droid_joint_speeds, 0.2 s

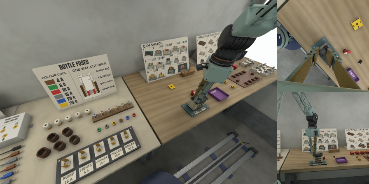R joints -4 16 127 0 37 -86, 569 36 130, 0 0 -100, 100 -1 0, 34. Torso joints 22. Base. Camera 55 238 602, 65 24 -72, 35 -94 0

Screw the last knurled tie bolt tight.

[0.00, 0.00, 0.00, 0.01, 0.01, -0.03, 0.81, 0.000, 0.000, 0.000, 0.00]
